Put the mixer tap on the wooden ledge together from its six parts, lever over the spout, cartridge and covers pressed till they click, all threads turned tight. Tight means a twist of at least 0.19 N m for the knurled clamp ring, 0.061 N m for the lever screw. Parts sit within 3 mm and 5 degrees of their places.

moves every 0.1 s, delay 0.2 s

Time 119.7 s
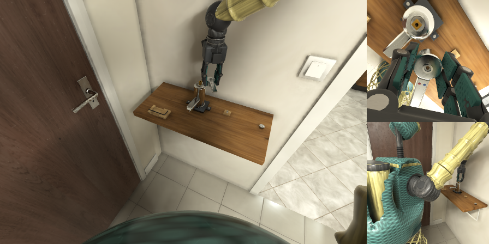C547 R526596407500600499600500502039e587480323 E496547

R489505512501519500500
R496505505500508501500
R500503501
R500501500500500500500
R499500499
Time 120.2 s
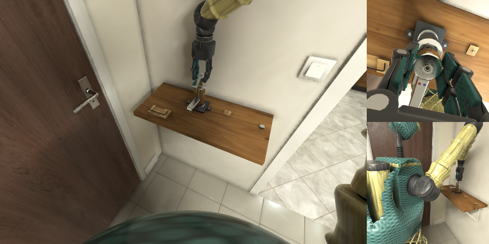C547 R519598416500600500590500456039e572480328 E496547

hold
hold
hold
R501499500
R501499499
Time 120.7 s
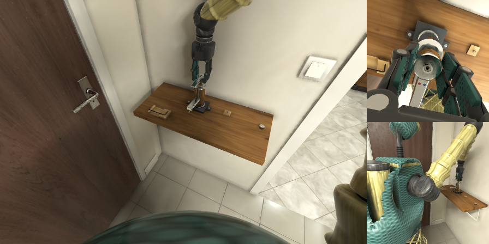C547 R518599416500600500589500455039e571480328 E496547

hold
hold
hold
R499503500
R499506500
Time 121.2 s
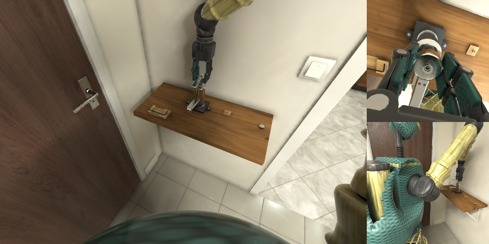C547 R519599416500600500589500455039e571480328 E496547

R499509500
R500509500
R500509499
R500508499
R500505499
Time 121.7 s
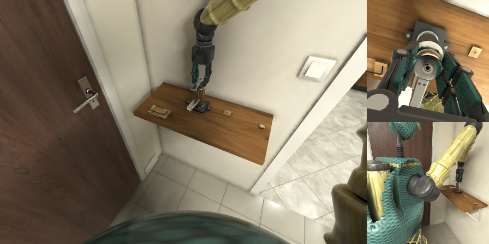C547 R519603416500600500589500455039e570482330 E496547

hold
hold
R500501499500500500517
hold
hold
hold
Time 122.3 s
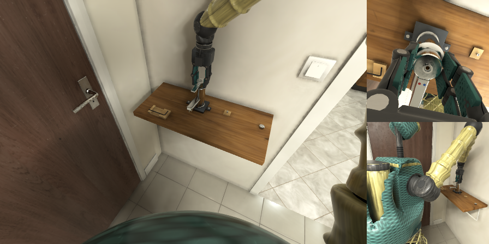C547 R519605416500600500589500455041e570482331 E496547

R499495500
R499488500
R503481498500493500470e513496493
R510477495500480500500e527498491
R518481492500468500500e537502492
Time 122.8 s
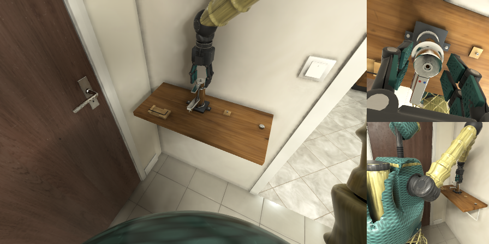C547 R519603416500600500589500455057e570481330 E496547

R521490490499460500500e543508495
R522497490499456500500e545513496
R522502490500455500500e544515497
R523505488500455500500e543518497
R523507488500456500500e541520497
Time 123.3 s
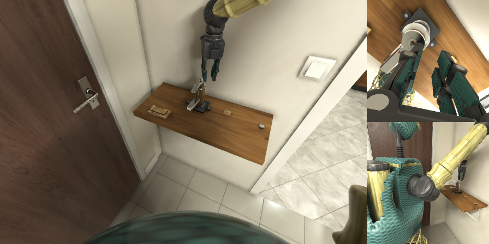C547 R526595412500600500600500507027e590484326 E496547

R522511489499456500500e539522498
R522516490499455500500e537524498
R522525490500456500500e534527500
R520534489500459500500e531529502
R517541491500466500500e524528505
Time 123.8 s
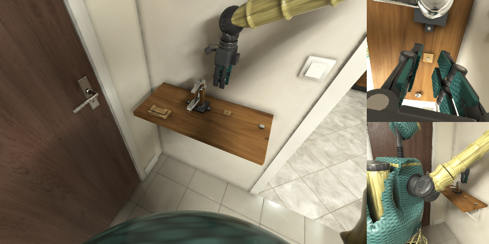C547 R539600406500600500559500581026e613495324 E496547

R512545493500475500500e515526509
R507542495500485500500e507521511
R503535498500493500500e501516511
R501526499500497500500
R500517499
